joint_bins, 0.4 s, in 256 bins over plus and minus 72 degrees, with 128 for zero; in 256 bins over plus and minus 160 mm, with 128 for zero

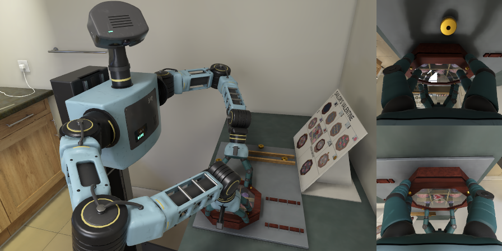R joints 79 50 -93 113 -86 60 55, 414 -69 58, -4 45 -89, -100 -7 0, 103, tips 18 -61 133, 19 58 134, -19 66 131, -19 -66 131. L joints 89 55 -105 120 -87 52 66, 404 84 59, 3 -45 -89, 100 7 0, 94, tips 19 56 133, 19 -54 133, -19 -46 134, -19 45 134. Torso joints 692. Base. Camera 544 -682 662, -33 83 -44, 94 35 -4

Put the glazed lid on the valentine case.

131 130 131 130 132 132 128 221 129 125 127 128 133 127 128 128 128 128 128 128 134 130 128 130 133 131 127 216 128 132 127 127 122 127 128 121 127 128 135 127 128 128 128 128
